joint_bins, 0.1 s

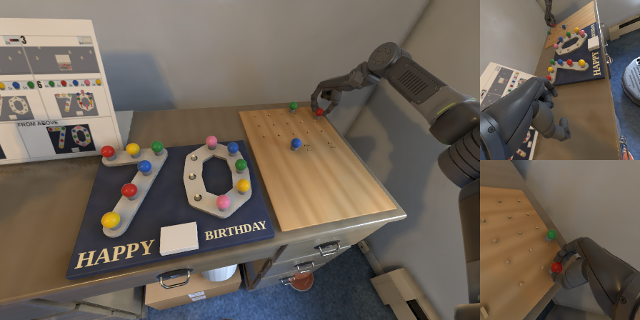R joints 109 51 -89 44 110 -62 -36, 702 -461 38, 0 0 -100, 91 42 0, 20, tips 15 29 124, 24 64 125, 6 64 125, -10 40 64, -21 39 58. L joints 99 82 -55 108 118 -85 -31, 440 343 153, 0 0 -100, -47 88 0, 32, tips 16 -15 108, 16 -79 109, 6 -44 74, -10 -40 66, -21 -39 59. Torso joints 111. Base. Head -15 33. Camera 223 -23 411, 62 -22 -75, -25 -97 8

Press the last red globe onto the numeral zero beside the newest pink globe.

128 128 128 128 128 128 128 11 128 128 128 128 127 128 128 127 128 128 128 127 128 128 127 128 128 128 128 128 128 128 84 128 128 128 128 128 128 128 128 128 128 128 128 128 128 128 128 128 128 128 128 128
